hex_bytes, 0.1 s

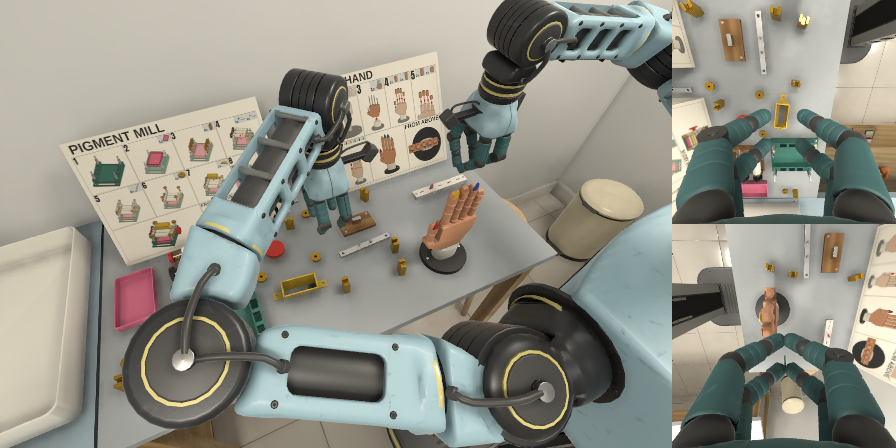R 226 397 450, -2 100 5, -39 -5 92, 0, tips 18 -6 131, 19 7 130, -19 9 131, -19 -6 131. L -31 439 365, 1 100 0, 38 0 -92, 25, tips 18 21 131, 19 -21 131, -19 -21 131, -19 21 131. Base. Camera 676, -3 79 62, 100 3 0

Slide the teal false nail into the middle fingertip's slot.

8487B4825800800800FFF800800800800800800800800800800800800800800800800800800C66800800800800800800800800800800800800800800800
